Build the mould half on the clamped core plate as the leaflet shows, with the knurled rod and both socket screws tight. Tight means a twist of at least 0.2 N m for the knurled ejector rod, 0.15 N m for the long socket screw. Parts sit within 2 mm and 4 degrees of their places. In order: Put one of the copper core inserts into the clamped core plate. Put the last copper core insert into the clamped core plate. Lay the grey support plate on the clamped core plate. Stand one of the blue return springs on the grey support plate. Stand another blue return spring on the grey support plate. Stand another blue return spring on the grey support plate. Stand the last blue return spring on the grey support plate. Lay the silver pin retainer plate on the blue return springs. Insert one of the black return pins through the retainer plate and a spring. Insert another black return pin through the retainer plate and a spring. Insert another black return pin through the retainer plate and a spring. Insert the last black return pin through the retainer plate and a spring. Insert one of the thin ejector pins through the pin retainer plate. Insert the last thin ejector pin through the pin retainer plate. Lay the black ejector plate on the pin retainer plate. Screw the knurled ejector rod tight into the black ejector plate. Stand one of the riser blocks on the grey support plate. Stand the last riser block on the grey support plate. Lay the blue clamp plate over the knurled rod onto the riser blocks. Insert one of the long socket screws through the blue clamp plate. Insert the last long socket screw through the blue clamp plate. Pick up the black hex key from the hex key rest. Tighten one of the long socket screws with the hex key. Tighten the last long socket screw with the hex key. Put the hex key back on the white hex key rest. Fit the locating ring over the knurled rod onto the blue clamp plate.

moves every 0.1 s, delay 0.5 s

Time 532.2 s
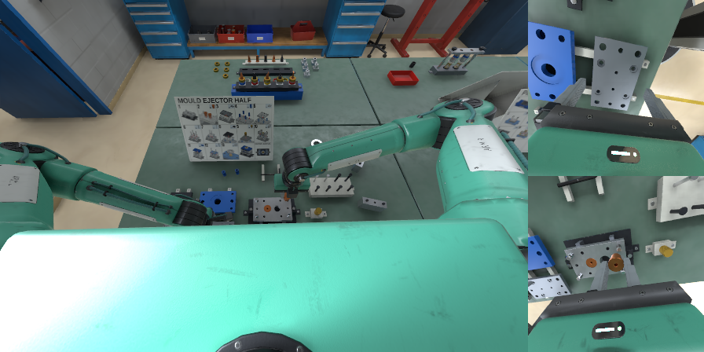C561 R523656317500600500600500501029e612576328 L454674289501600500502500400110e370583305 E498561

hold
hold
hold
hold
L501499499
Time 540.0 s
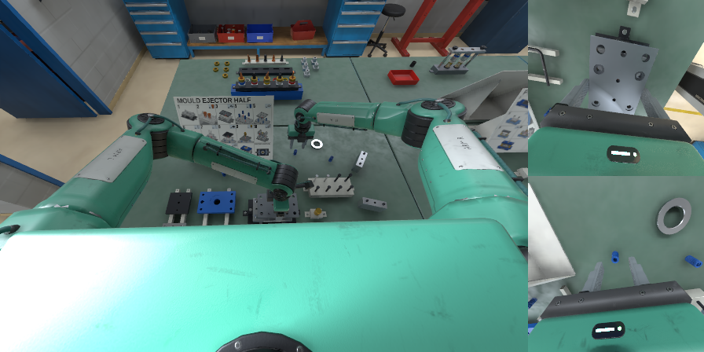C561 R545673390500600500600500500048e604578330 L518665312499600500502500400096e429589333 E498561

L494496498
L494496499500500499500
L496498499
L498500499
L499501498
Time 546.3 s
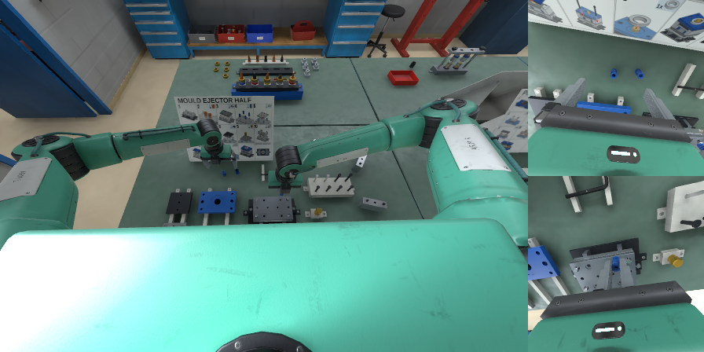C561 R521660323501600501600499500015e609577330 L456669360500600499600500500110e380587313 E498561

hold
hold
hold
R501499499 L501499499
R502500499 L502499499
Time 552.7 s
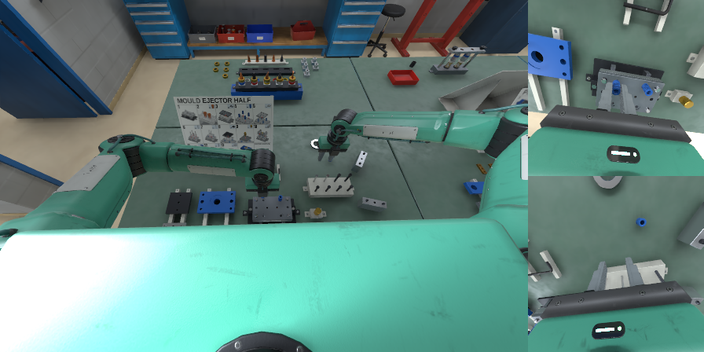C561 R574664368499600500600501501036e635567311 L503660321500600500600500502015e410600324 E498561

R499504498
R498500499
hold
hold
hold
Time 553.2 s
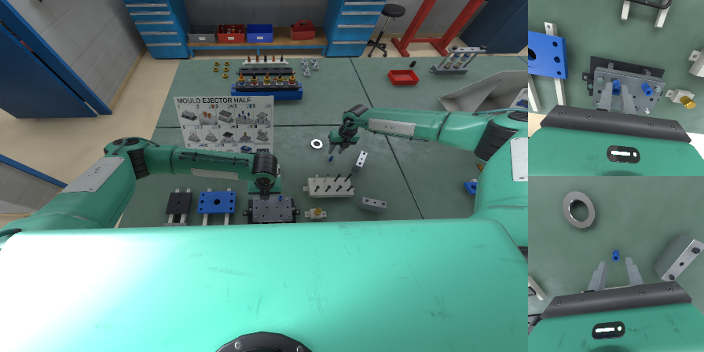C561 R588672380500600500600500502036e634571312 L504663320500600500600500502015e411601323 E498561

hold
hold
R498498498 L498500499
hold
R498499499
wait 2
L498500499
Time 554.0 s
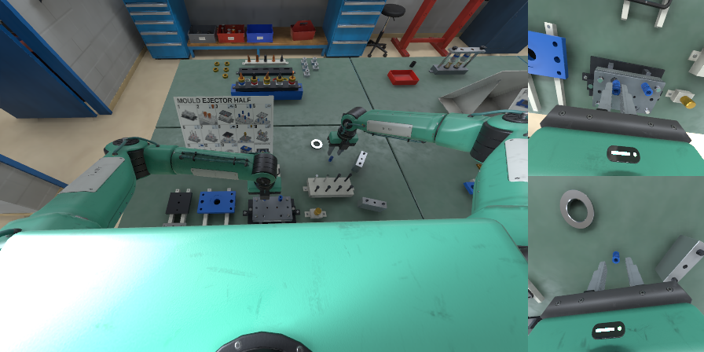C561 R588673380499600500600501501036e633572312 L504663320500600500600500502015e411601323 E498561

L497501499
L497503499
L498505499
L498505499
L499504499
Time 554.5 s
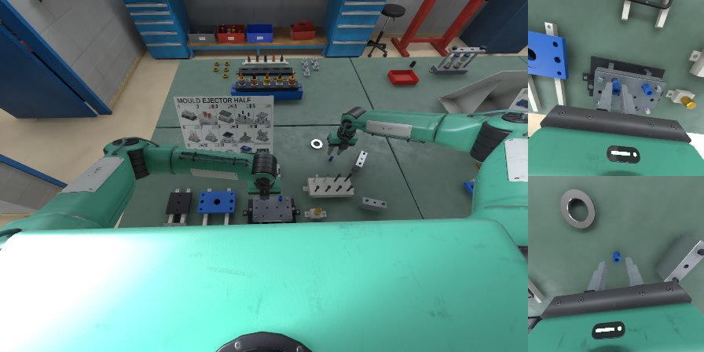C561 R588673380499600500600501501036e633572312 L504663320500600500600500502015e411601323 E498561

L499504499
hold
hold
L499499499
hold
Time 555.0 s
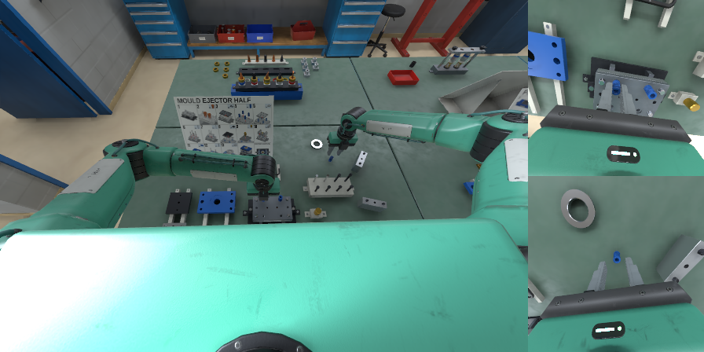C561 R588673380499600500600501501036e633572313 L503666320500600500600500502015e410602322 E498561

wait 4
L499499499500500500521
hold
hold
hold
L499493499
L499480499
L491480510
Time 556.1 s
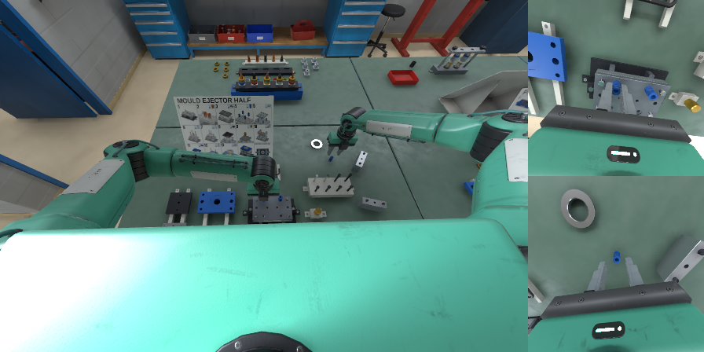C561 R588673380499600500600501501036e633572313 L503666320500600500600500502019e410603322 E498561

L476494529
L464506544
L460511549e473486494
L460513550e477487495
L461513549501500501500
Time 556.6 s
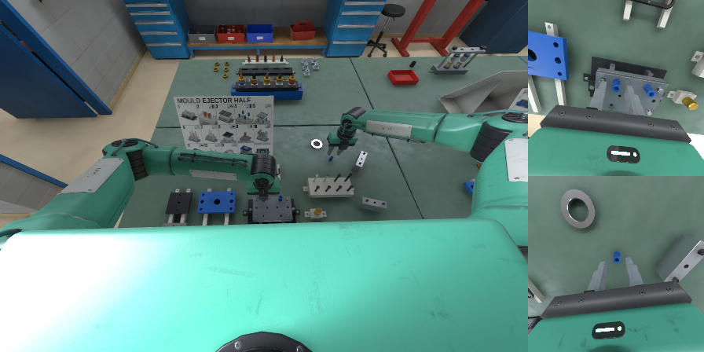C561 R588673380499600500600501501036e633572312 L503662320500600500600500502036e410601323 E498561

L464512545
L469510540
L477511528
L487513514
L495511504
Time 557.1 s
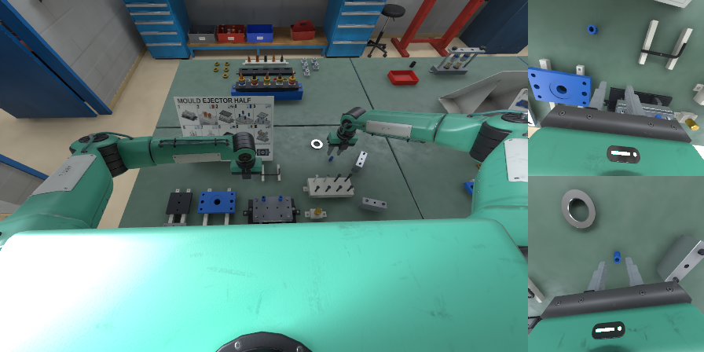C561 R588673380500600500600500501036e634572312 L486665343500600499600500502036e396594320 E498561

L499506500
hold
L500500499
hold
hold
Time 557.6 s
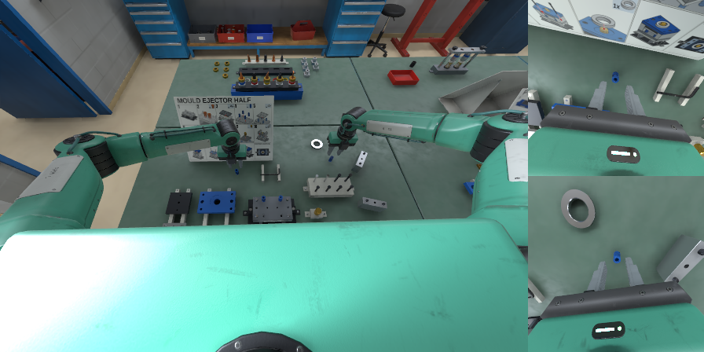C561 R588673380500600500600500501036e634572312 L471672362499600500600501502036e392593318 E498561

hold
L499508498500500499500
L499517497
L499519497e505507499
L500516498e505505500
L500510499
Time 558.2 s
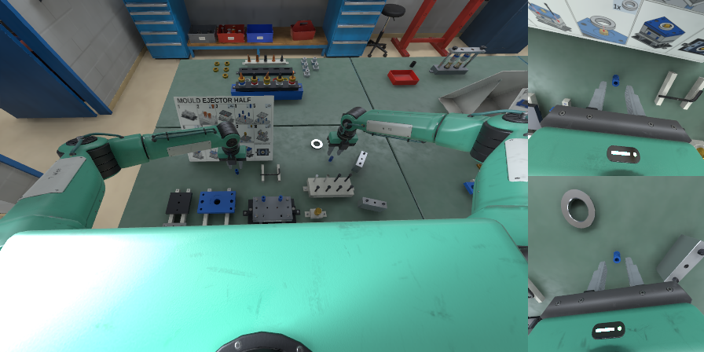C561 R588673380499600500600501501036e634572312 L471674362499600500600501502036e392594318 E498561

L500504499
hold
hold
L499499499500500499473
hold
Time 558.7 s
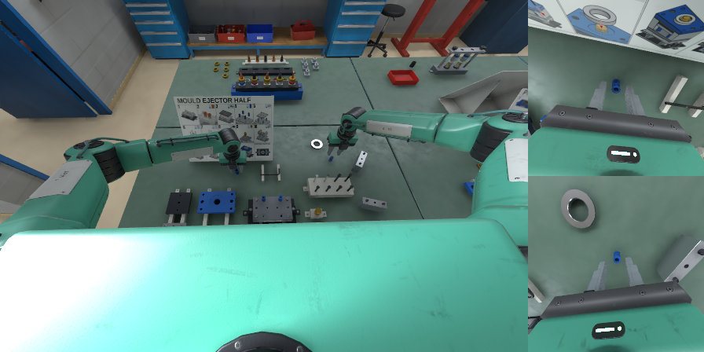C561 R588673380499600500600501501036e634572312 L471683361500600500600500502036e394597317 E498561

hold
hold
L500497499
L500488498
L502479494
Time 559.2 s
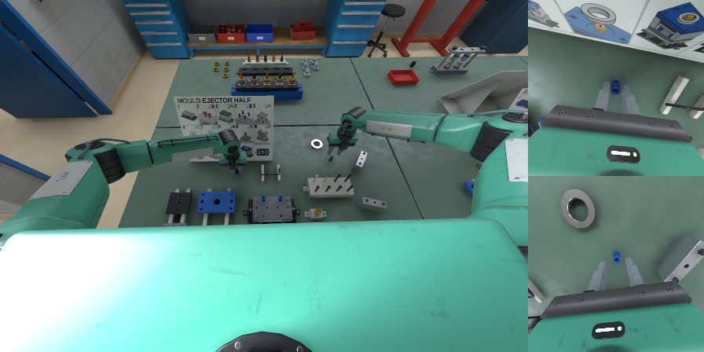C561 R588673380499600500600501501036e633572312 L471683362501600500600499502015e394598317 E498561

L511476478
L520477461e500496502
L525478451
L527478449
L527478449
L527478450e515504507
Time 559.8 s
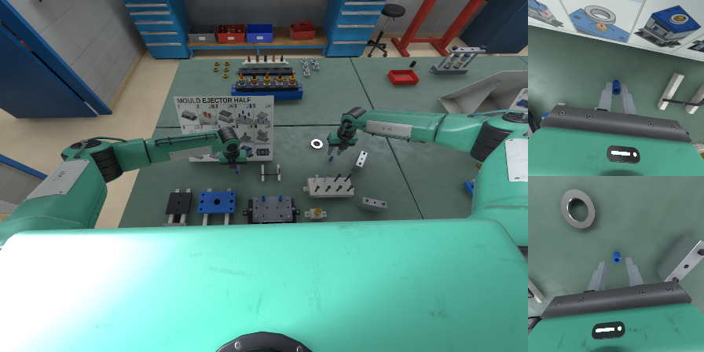C561 R588673380499600500600501501036e634572312 L472678361501600500600499502015e392596317 E498561

L527478449e520504509
L527478449
L527478450
L525482454
L518499465
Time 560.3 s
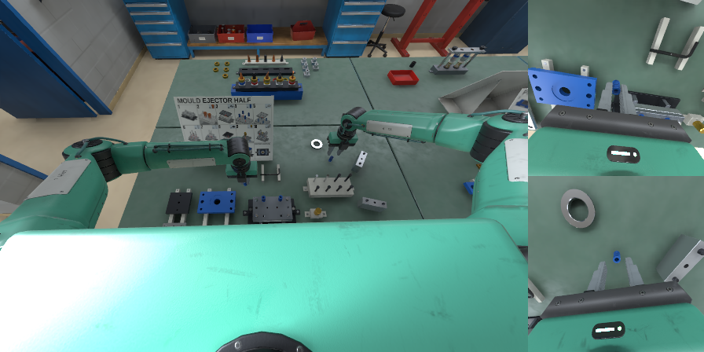C561 R588673380499600500600501501036e633572313 L485666337501600501600499502015e394596318 E498561

L511516478
L505520489e506509496
L500515496
L499509499
L499504499
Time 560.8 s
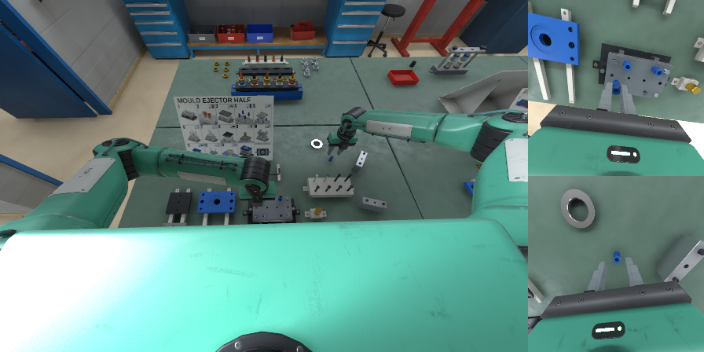C561 R588673380499600500600501501036e633572313 L500655310501600500600499502015e407601322 E498561

hold
hold
hold
L499500500
L500502500
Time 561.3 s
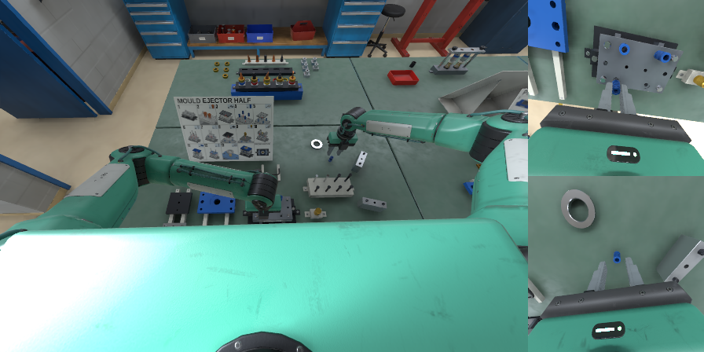C561 R588674380499600500600501501036e633572313 L503663304501600500600499502015e411606320 E498561

L500504500
L500505499
L500505499
L499505499
L499504499
L499499499
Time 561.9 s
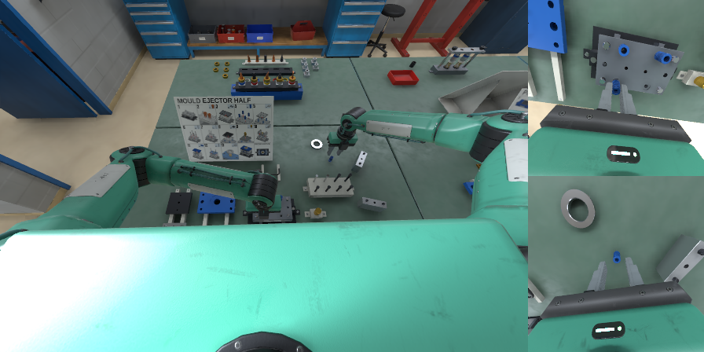C561 R588674380499600500600501501036e633572313 L503664304501600500600499502015e411607320 E498561

hold
hold
hold
hold
hold
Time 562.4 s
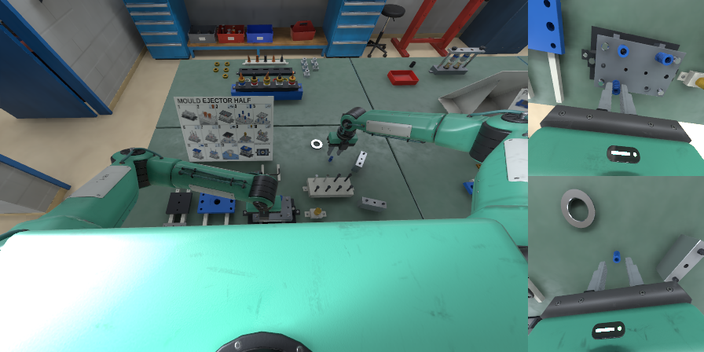C561 R588673380499600500600501501036e633572313 L504666304501600500600499502015e411607320 E498561

hold
L499500498
L498501497
hold
L499501498
hold
L500501499
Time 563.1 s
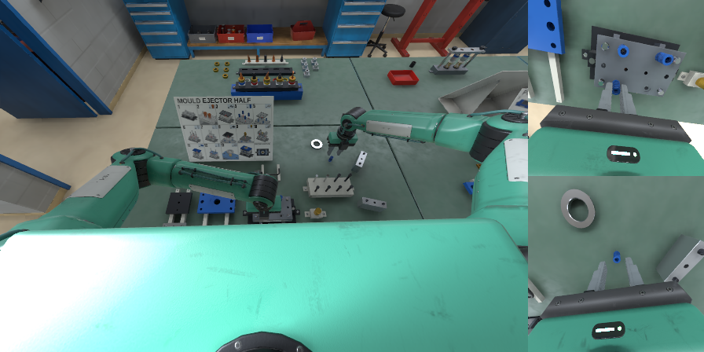C561 R588673380499600500600501501036e633572313 L504666304501600500600499502015e411607319 E498561

hold
L499500500
hold
L498501499
hold
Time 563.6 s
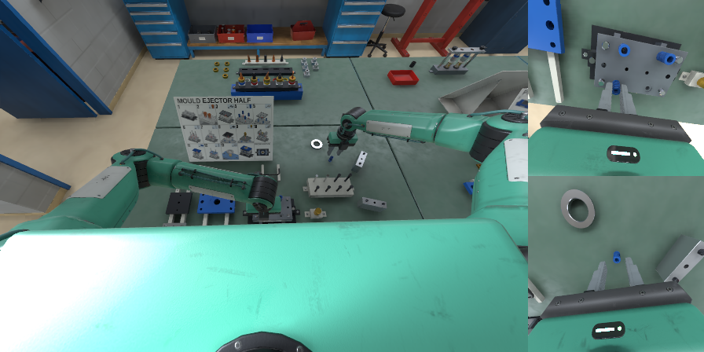C561 R588674380499600500600501501036e633572313 L503666304501600500600499502015e411608319 E498561

L499500499
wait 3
R500507498
R500516496
R500518497500500499500
R500515499
R499509499
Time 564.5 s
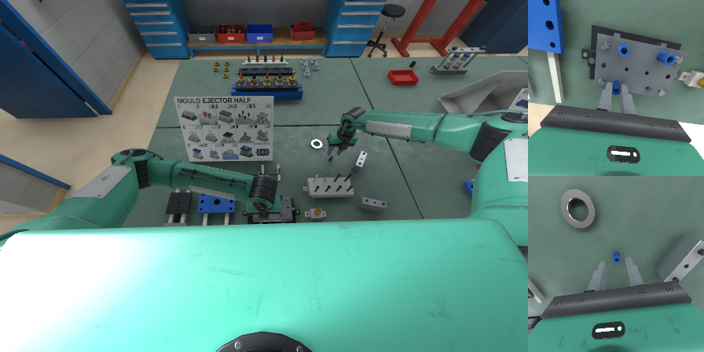C561 R588674380499600500600501501036e633572313 L504666304501600500600499502015e411608319 E498561

R499503499
hold
R499499499
hold
hold
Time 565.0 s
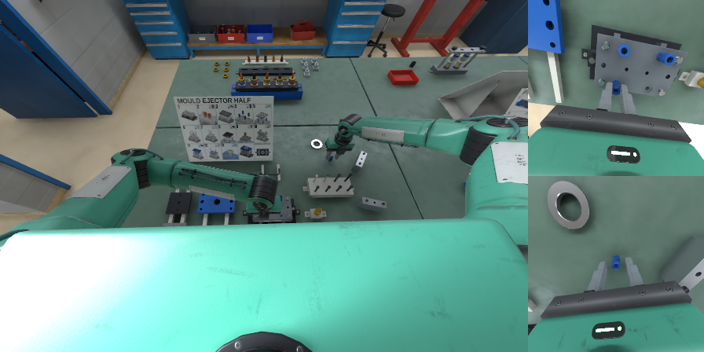C561 R588682379500600500600500501036e631576313 L504666304501600500600499502015e411608319 E498561

R499499499500500500473 L499501499500500500540
L499501499500500500540
L499500499501500500540
L499499499501500500540
L499499499500500500540
L499499499500500500526
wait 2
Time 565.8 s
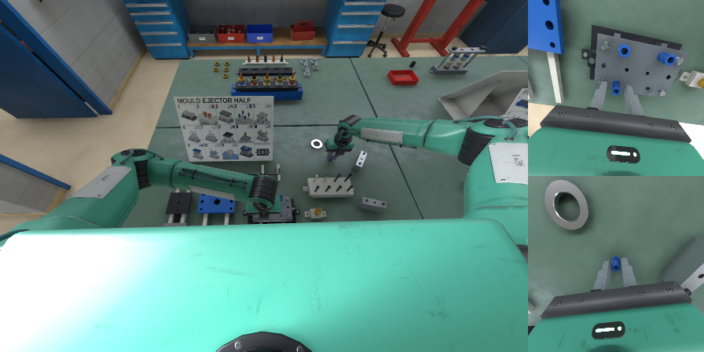C561 R588682380500600500600500501015e631577314 L503667304500600500600500502045e411608319 E498561

R499492499 L499493498
R499482499 L499481498
R499467498 L487479496
R498453497 L464488492
R490450488 L445499490e444486482
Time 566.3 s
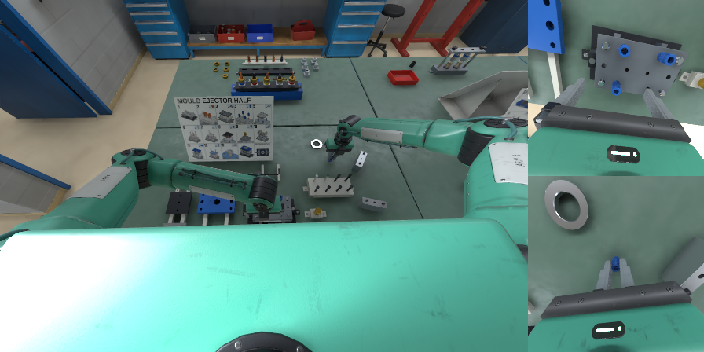C561 R588682380500600500600500501015e631577314 L503667304500600501600500502110e411608319 E498561

R476460474 L438505488e437483475
R466475463 L437506487499500500500
R461490456 L437507487499500500500
R460498453e497501503 L438507488
R459501452e495501506 L438508488
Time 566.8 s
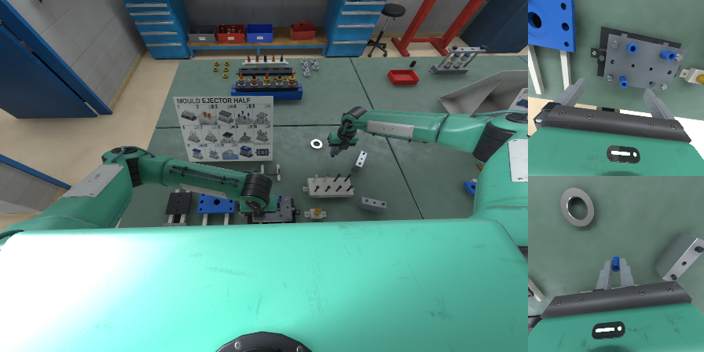C561 R587669379500600501600500501015e634570311 L496660302500600501600500502110e404605318 E498561

R459500453 L439508488
R460500453 L439507488e455464445
R459500452 L439507488500500500500e461461442
R459500453 L440507488e469461442
R460500453 L445508489
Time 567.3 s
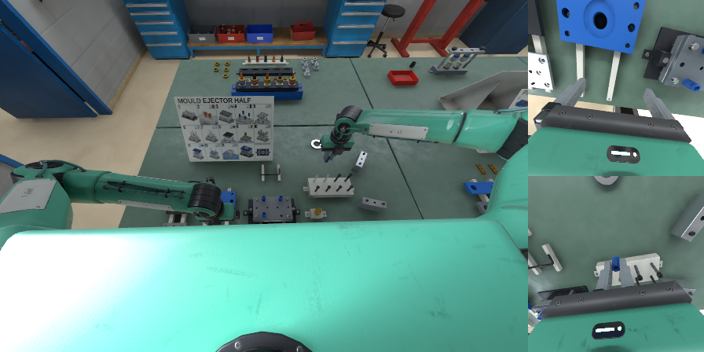C561 R570658360501600501600499501015e639565309 L462664297501600501600499501110e370594299 E498561

R460500453499500501500 L453507492
R461500455 L467508494
R462500455 L483510497
R466501459 L494510499
R471501466 L500506499
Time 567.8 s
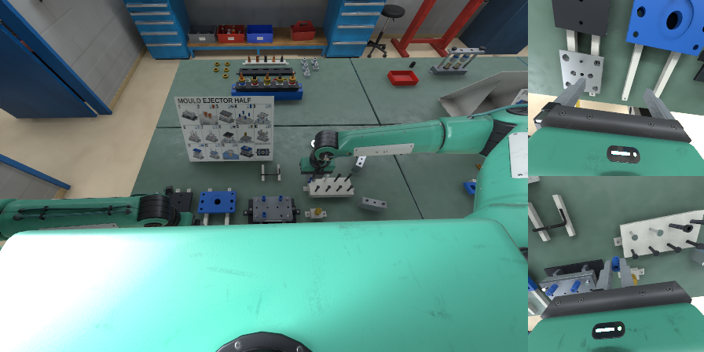C561 R548658335501600501600499501015e632569316 L428669291500600501600500501110e346575268 E498561

R479504475 L501502499500499500500
R490509486
R498509494
R501505498
R501502499
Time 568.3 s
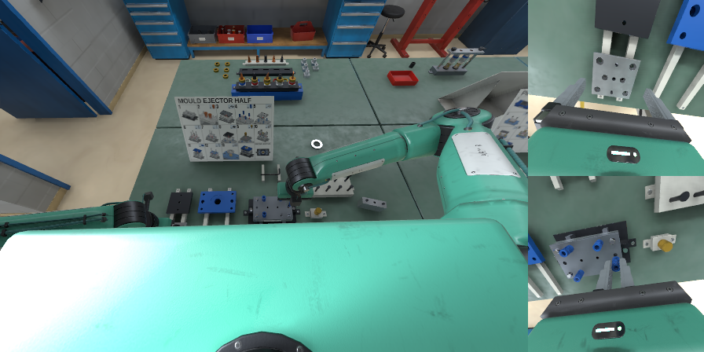C561 R527659311500600500600500501015e615580326 L412674289500600500600500500110e342567255 E498561

hold
hold
hold
hold
hold
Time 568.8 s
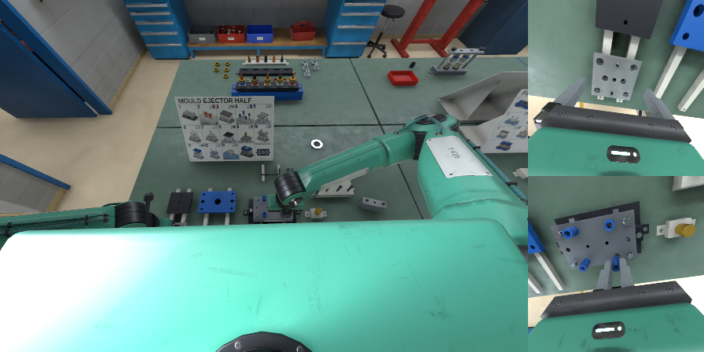C561 R520663305500600500600500501015e608586327 L412675289500600500600500501110e342568255 E498561

hold
R503500500 L502499499
L503499499
R503500499
hold
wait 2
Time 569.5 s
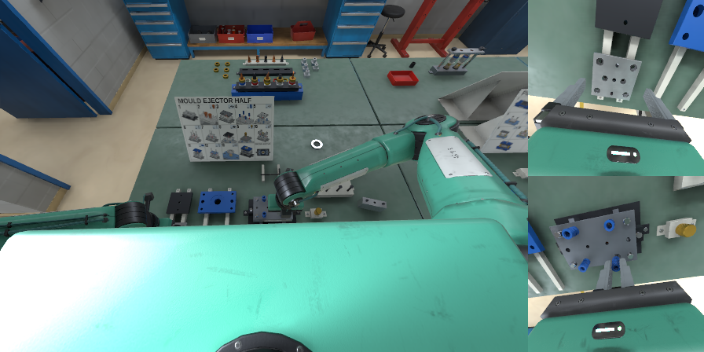C561 R521663305500600500600500501015e608586327 L412675289500600500600500501110e342568255 E498561

R500501499
R499503499501500500500
R499504499
R500504499501500500500
R501505499
R501505499
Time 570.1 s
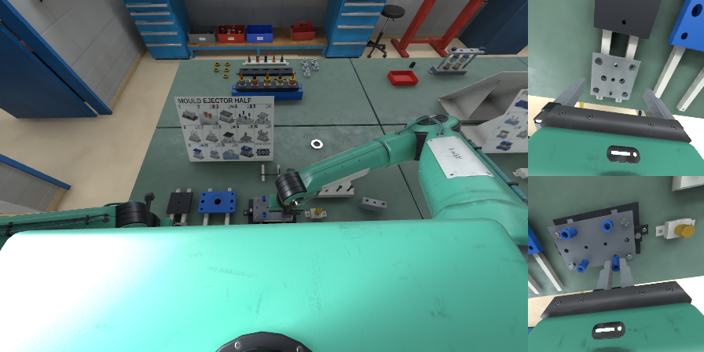C561 R521663305500600500600500501015e608586327 L412675289500600500600500501110e342568256 E498561

R501503499
hold
hold
L498509500500501500500
L495519501
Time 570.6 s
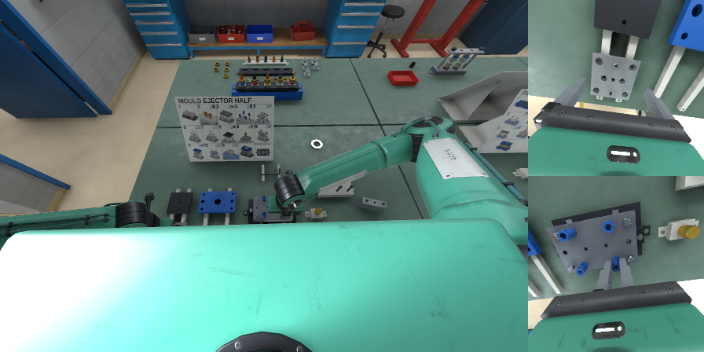C561 R521666305500600501600500501015e607588327 L412675289500600500600500501110e342568256 E498561

L497522500
L499519499
L500511499
L501504499
L501501499
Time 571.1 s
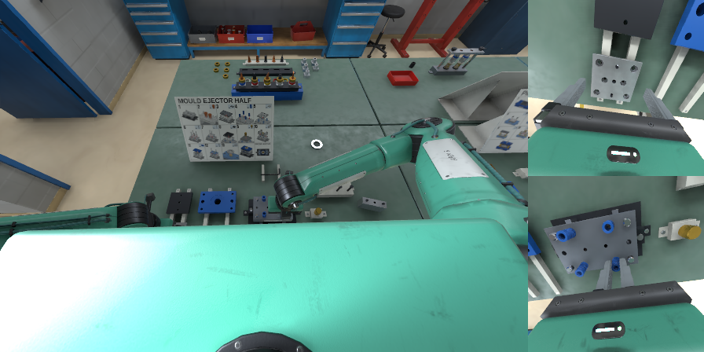C561 R521666305500600501600500501015e607588327 L412678290500600500600500500110e342568256 E498561

hold
hold
hold
R501500499500500500521 L501499500500500500460
L501499500500500500460
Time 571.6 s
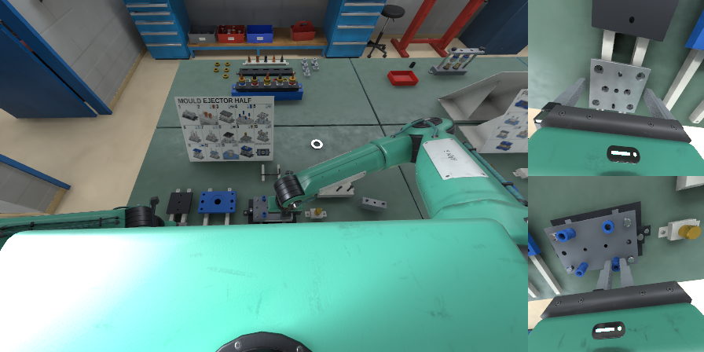C561 R521666305500600501600500501015e607588327 L411685290500600500600500500110e344572259 E498561

L501499499500500500460
L501499499500500501490
R501493499 L501492499500500501490
R501482499 L501481499500500500490
R511478507 L513472502
R530484520 L532470508e505504520
